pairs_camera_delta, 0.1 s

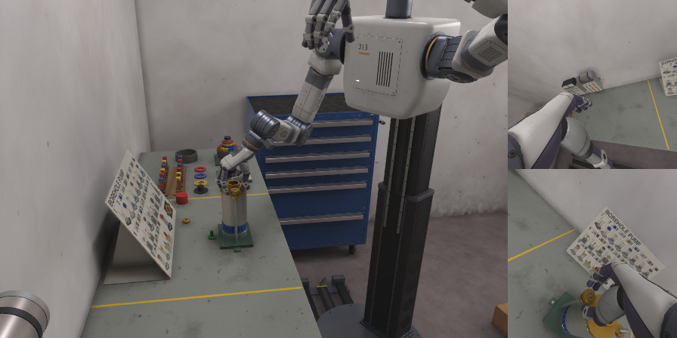R -60 62 1351, 1 92 39, -96 12 -26, 34, tips 15 23 124, 24 71 125, 7 72 125, -10 40 64, -22 39 59. L 148 -253 837, 1 92 39, 79 -24 56, 96, tips 15 12 123, 21 -106 124, 4 -106 125, -13 -107 122, -28 -104 102. Base. Camera 1589, -1 -92 -39

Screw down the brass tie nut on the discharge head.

R: position x=+0 y=+0 z=+1 rotation rx=-0.7 ry=-25.7 rz=-11.0 grip=+1 thumb thumb_x=-1 thumb_y=+0 thumb_z=+0 index index_x=+0 index_y=+0 index_z=+0 middle middle_x=+0 middle_y=+0 middle_z=+0 ring ring_x=+0 ring_y=+0 ring_z=+2 little little_x=+0 little_y=+0 little_z=+0 | L: position x=-1 y=+0 z=+1 | base forward=+0 left=+0 turn_left=+0.0
